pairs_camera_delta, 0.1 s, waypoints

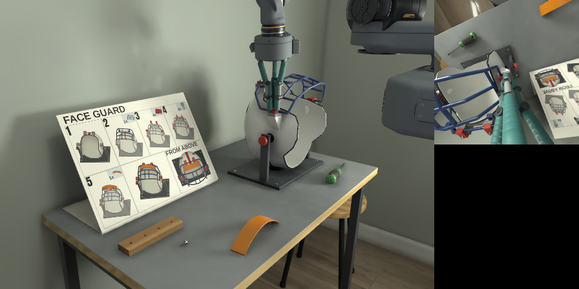R 165 -113 1058, 7 92 40, -30 40 -87, 8. Camera 472, 0 -95 -31

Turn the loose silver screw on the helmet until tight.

position x=+1 y=-1 z=+1 rotation rx=-0.1 ry=-4.4 rz=-2.0 grip=-2
